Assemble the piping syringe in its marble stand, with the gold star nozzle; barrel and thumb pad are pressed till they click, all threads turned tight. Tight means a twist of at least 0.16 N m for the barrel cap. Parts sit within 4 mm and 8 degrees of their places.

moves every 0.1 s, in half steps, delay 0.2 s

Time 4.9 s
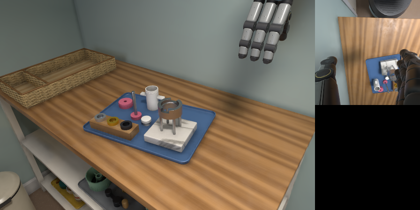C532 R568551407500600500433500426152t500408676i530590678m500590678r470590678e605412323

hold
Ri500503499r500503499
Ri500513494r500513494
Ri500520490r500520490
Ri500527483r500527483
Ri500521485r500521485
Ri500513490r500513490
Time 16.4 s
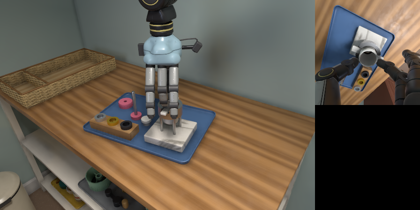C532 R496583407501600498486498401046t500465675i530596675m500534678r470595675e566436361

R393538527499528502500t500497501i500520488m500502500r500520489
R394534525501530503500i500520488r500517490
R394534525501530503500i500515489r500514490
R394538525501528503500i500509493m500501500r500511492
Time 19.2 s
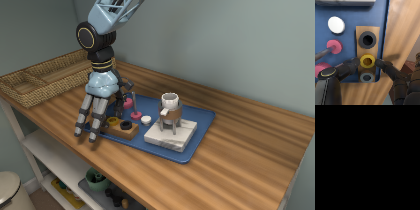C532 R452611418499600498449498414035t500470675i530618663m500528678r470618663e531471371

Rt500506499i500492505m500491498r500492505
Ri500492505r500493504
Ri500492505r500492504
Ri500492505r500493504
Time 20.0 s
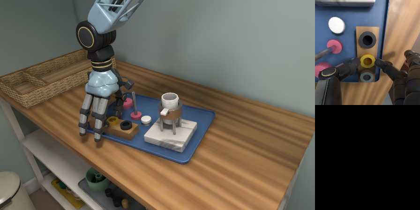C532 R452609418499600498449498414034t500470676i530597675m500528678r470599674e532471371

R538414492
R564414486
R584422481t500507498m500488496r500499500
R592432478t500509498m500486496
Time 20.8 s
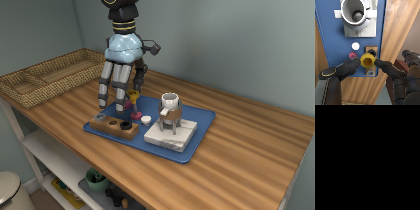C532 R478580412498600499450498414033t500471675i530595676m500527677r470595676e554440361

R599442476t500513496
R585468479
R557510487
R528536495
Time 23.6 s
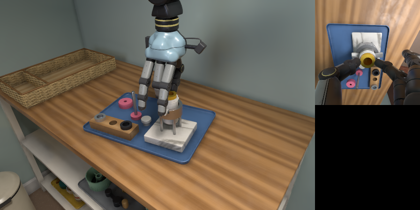C532 R501582406499600498451497413035t500470675i530595676m500528678r470595676e567432357

Rt500499500m500501499
Rt500498500m500501500
R500494500t500494500i500501499m500505500r500501499
R500484500t500492500i500514493m500507500r500514493
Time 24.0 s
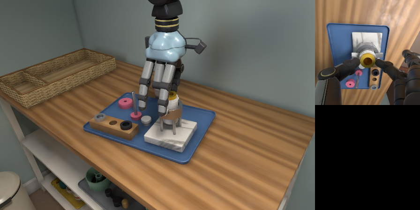C532 R501582406499600498451497413038t500469676i530595676m500530677r470595676e567432357

R500468500i500521489m500505500r500517491
R501452498t500497500i500517490r500521487
R500454500i500514490r500516488
Rt500501500i500505496r500511491
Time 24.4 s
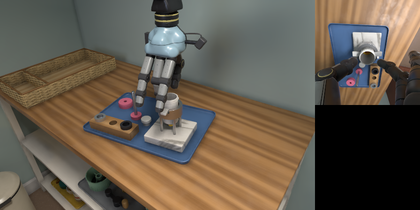C532 R501576406499600498451498413051t500462676i530615665m500536678r470612667e569429354

R500494500i500506495r500507495
R500502500i500505496r500503498
Ri500505496r500501499
R497502503i500505496
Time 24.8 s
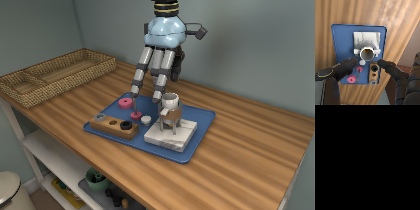C532 R501573406499600498451497413050t500462676i530620662m500536678r470625657e570428353

R479506519500506500500i500503497
R458510539500514500500t500501500m500499500r500505496
R437516558499528502500t500505500m500496500
R426522569499540502500t500508500m500492500
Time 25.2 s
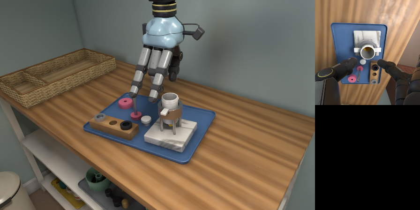C532 R498574408499600498449497414050t500462676i530624658m500536678r470619662e569429354

R422522573499548502500t500510500m500490500
R417524574499552502500t500502500i500499501m500497500r500502498
R420528573499550502500t500507499i500495504m500490498r500499501
R428536568501544503500t500502500i500501500m500499500r500502498
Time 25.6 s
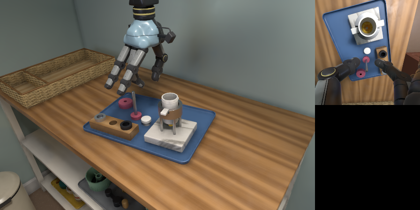C532 R481578424497600497423496436033t500470676i530625657m500527678r470623659e555443364

R449546548501530503500i500501499m500499500r500502498
R472550525501516503500t500506498i500498502m500492498r500499500
R490536509t500499501i500501499m500501501r500502498
Rt500505499i500499501m500494499r500502498
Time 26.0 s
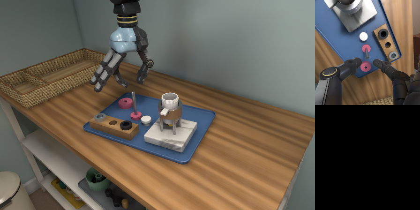C532 R471587435496600497411495455026t500474675i530623658m500523677r470621660e545456370

Rt500499501i500502498m500504502r500503497
Rr500505496
hold
R500506500i500501499r500505496
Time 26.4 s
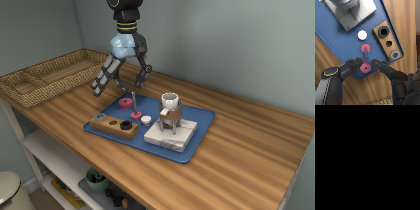C532 R470589435495600497411495455024t500475675i530624658m500523678r470619662e544457370

R500514500r500504496
R500526500
R500532500
R501528498t500503500m500496500r500501499
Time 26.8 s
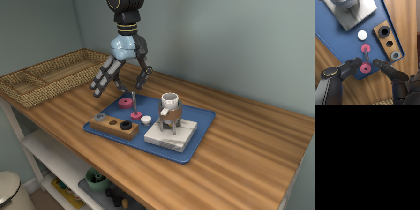C532 R470592435495600498411495455026t500474676i530625657m500524678r470624658e544458371

R501520498t500505500m500495500
R500512500m500494500
Rt500505500m500494500
Rt500504500m500494500
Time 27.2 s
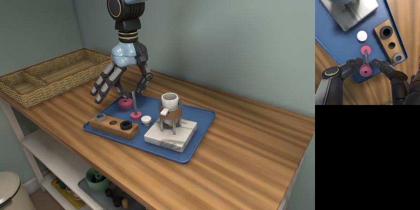C532 R470596435495600497411495455020t500477676i530625657m500520678r470625657e543460372

Rt500504500m500494500
Rt500504500m500494500
Rt500500501m500498499
Rt500505498i500498502m500491496r500498502
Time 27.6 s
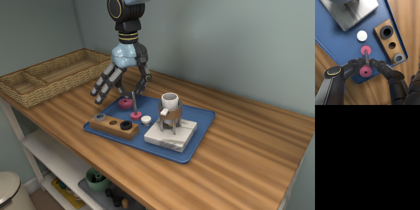C532 R470596435495600498411495455009t500482676i530625657m500514679r470625657e543461372

R500496500t500510495i500494505m500484492r500493506
R503472499t500515494i500493506m500479490r500493506
R503442497t500513494i500492506r500492506
R512414488t500513494i500492506m500479490r500492506
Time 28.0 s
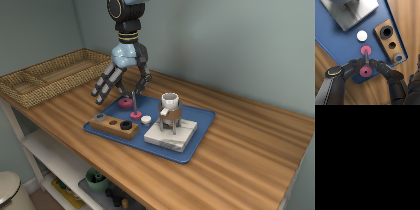C532 R470595435495600497411495455006t500483675i530620661m500512678r470619661e543460372

R522402479i500492506r500492506
R536402465t500513495i500492505r500492505
R546410457i500492505r500492505
R557422446i500492505r500492505
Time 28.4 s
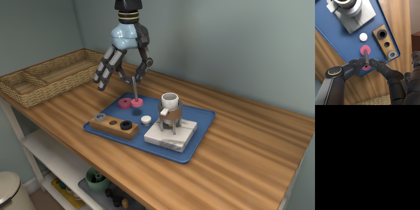C532 R474576431495600498411495455005t500483675i530610668m500512678r470610668e550447365

R566432441i500492505r500492505
R569436438i500492504r500492504
R569438438i500493503
R568444435
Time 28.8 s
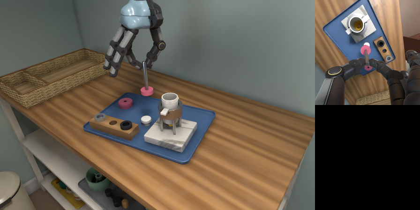C532 R487562419495600498411495455006t500483675i530600674m500512678r470600674e561431353

R568456437i500497502r500497501
R550492454
R529528473
R510534491
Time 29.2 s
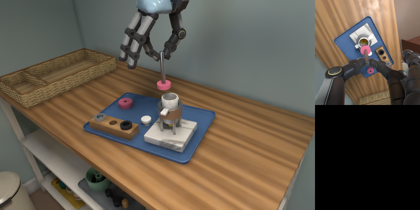C532 R499553407495600499411495455006t500483675i530596676m500512678r470595676e570420340

hold
R501498498
hold
hold
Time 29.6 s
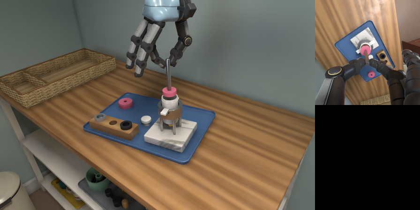C532 R501558406495600498411495455006t500483675i530595677m500512678r470595676e570420341

hold
R502504501499500502500
R504508502500500504500
R506510502
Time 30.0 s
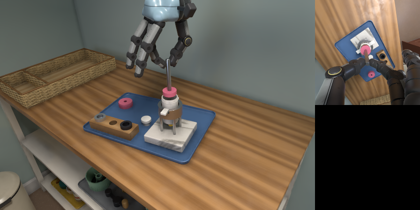C532 R501558406495600497411494455006t500483675i530595677m500512678r470595676e570420342

R503510499
R501512498
R500512500
hold
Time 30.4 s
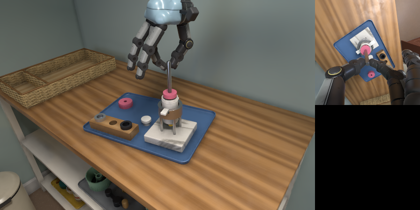C532 R501560406493600498411493455006t500483675i530595677m500512678r470595676e570421343

hold
hold
R500514500
R500530500
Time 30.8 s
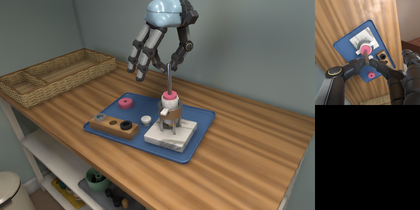C532 R501561406493600498411493455006t500483675i530595677m500512678r470595676e570421343

R500548500
R500554500
R500552500
R499544502t500510496m500484493
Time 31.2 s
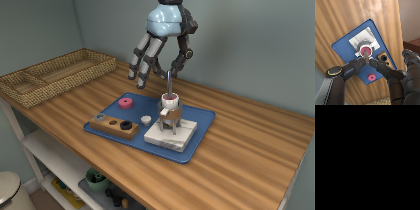C532 R501570406494600497411493455006t500483675i530595677m500512678r470595676e568424347

R500532500t500503499m500495498
R500520500t500499500m500501500
R501508498
Rt500499500
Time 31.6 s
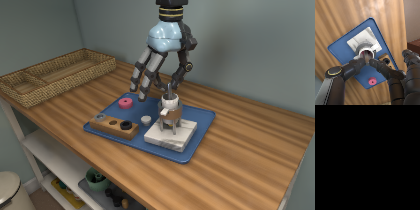C532 R501577406493600498411493455008t500482675i530595677m500514678r470595676e566427350

Rt500499500m500500499
R500496500t500497500m500502500
R500474500t500492500i500510495m500509500r500510495
R499446502t500489500i500517491m500512500r500519489
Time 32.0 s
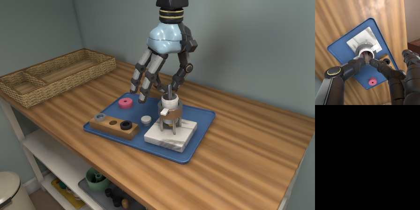C532 R501577406493600498411493455011t500481676i530595677m500515678r470595676e566427350

R491418511t500488500i500521487m500513500r500520488
R478416526501502498500t500488500i500517488m500512500r500518488
R458452548t500488500i500512490m500511500
R443500563500502496500t500488500i500508493m500511500r500507494
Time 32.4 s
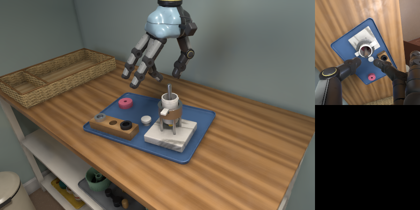C532 R499563408493600498411493455038t500468676i530616664m500529678r470617663e569423345

R437540573t500488500m500511500r500503497
R438558571502502496500t500490500i500505496m500510500
R442564565t500494500i500505496
R443568563503502499500i500503497r500501499
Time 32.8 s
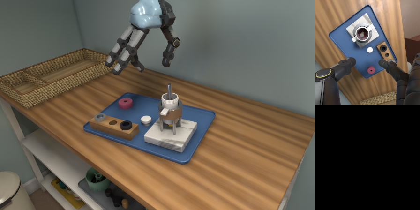C532 R488567422496600498410496457064t500455676i530622660m500542678r470624658e559434356

R444568567503502499500t500499500
R442568567503502499500i500502498
R441566564503502499500
R442568565503502497500
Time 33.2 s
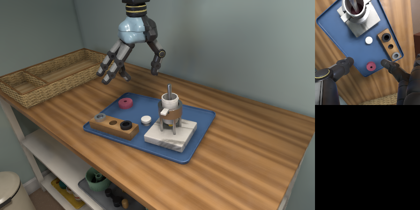C532 R477580435498600498409497458070t500452676i530622660m500545678r470624657e548451367

R442568567
R442568565503502499500
R446572562
R453576554504502500500
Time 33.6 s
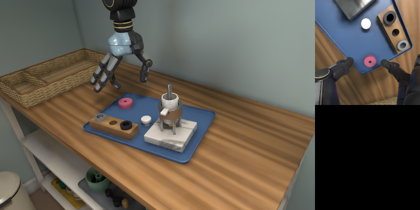C532 R465594449500600498409499459070t500452676i530623659m500545678r470624657e537472376

R469572537
R482562516
R495536507
R498514504
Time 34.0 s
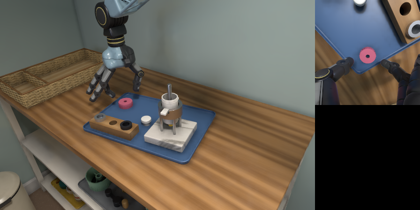C532 R458608457501600499408501460070t500452676i530623659m500545678r470624657e530491380

hold
hold
R500510500
R498522499
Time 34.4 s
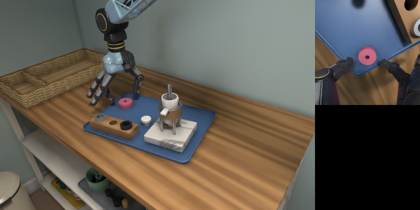C532 R458609457500600500408500460070t500452676i530623659m500545678r470624657e530492380

R498532499
R497532501t500502500i500502498m500498500
R500524500t500505500m500495500
R500516500t500509500m500492500
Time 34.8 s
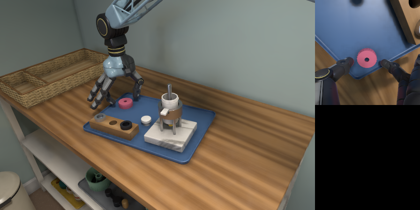C532 R458615457500600500408500460069t500453676i530623659m500545678r470624657e529496381

R500506500t500511500m500490500
R500502500t500503500i500502498m500496500r500499501
Rt500507499i500499500m500489498r500495504
Rt500512497i500496503m500481495r500493506
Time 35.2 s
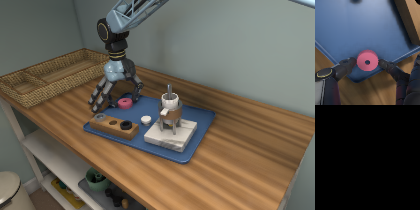C532 R458617457500600500408500460053t500461676i530622660m500537678r470624657e529497381

Rt500515496i500494505m500478494r500492506
Ri500495504r500492506
Rt500515496i500496503m500478494r500492506
R503484497t500515497i500496503r500492505
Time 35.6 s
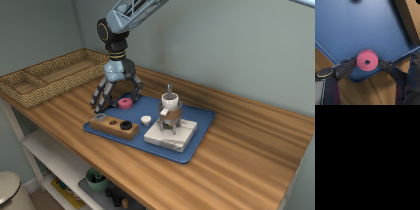C532 R458617457500600500408500460049t500462675i530613667m500535677r470615664e529497381

R507458494r500492505
R519434480i500497502r500492505e528428495
R537424457r500492505e547396491
R552424439498496499500r500492504
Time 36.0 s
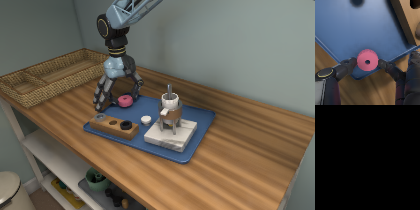C532 R459610455500600501408500460049t500463675i530609670m500535677r470606670e531490380

R556426433498490499500r500492504
R556430433498470499500
R558432435498440499500
R556436439498416499500
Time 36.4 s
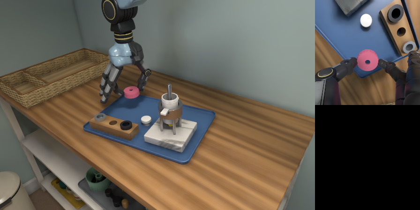C532 R470595443500600501412500452049t500463675i530608670m500535677r470596675e542465375

R550442443498406499500
R544448447499404497500
R542448451499404497500
R542450451499404497500
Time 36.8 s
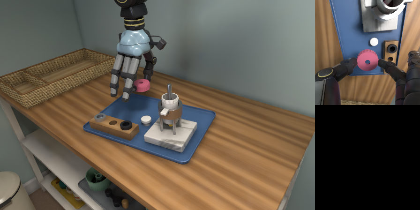C532 R480583431499600501457501410049t500463675i530608670m500535677r470595676e557450371

R542450452498404499500
R542450451498404499500
R545446449498406499500
R550446443499410497500
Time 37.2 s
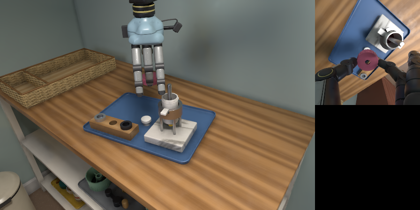C532 R489573420499600501523501403049t500463675i530608670m500535677r470595676e571441368

R555450436499416497500
R548476442498436499500
R533516462498468499500
R516536483
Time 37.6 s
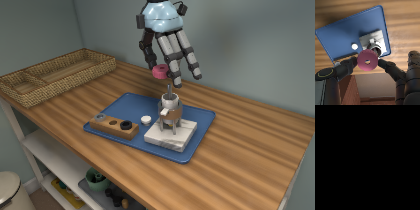C532 R499564408500600501573501431049t500463675i530608670m500535677r470595676e585432362

R502526496
R501506498498500499500
hold
R500500500
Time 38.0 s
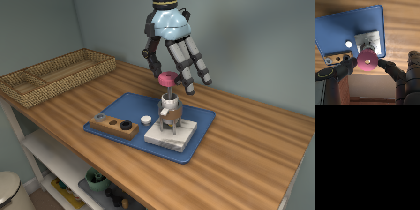C532 R501569406500600500575500434049t500463675i530608670m500535677r470595676e585433363

hold
R500508496
R501518492
R500524494
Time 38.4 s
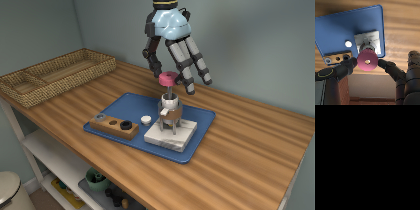C532 R501569406500600500575500434049t500463675i530608670m500535677r470595676e585433364

R500522496
R498518499
R500516500
R502518501
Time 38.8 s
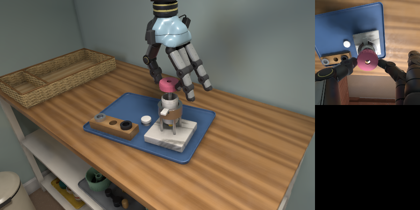C532 R501574405500600500575500434049t500463675i530608670m500535677r470595676e584435365

R502520501
R500522500
R500520500
R500518500
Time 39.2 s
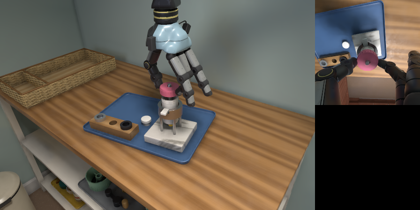C532 R501578405500600500575500434049t500463675i530608670m500535677r470595676e583436367

R500514500
R500512500
R500508500
R500504500
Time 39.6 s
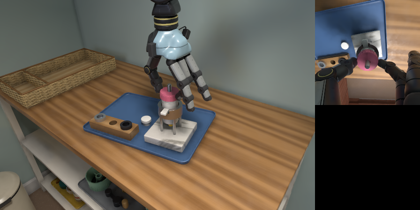C532 R501581405500600500575500434049t500463675i530608670m500535677r470595676e582438368

hold
hold
R499502502500524500500
R497502501500552500500
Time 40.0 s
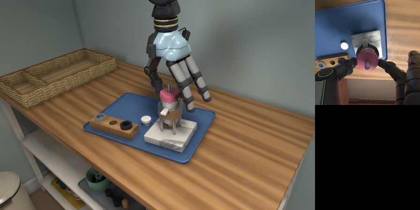C532 R501581405500600500575500434049t500463675i530608670m500535677r470595676e581438368

R497502501500578500500
R499502502502594501500
R499502502502602501500
R500502500500604500500
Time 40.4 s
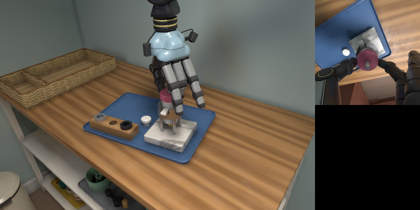C532 R501581405500600500544500410049t500463675i530608670m500535677r470595676e578436366

R502502501499604502500
R502502501499606502500
R501502498500608500500
R501504498500608500500
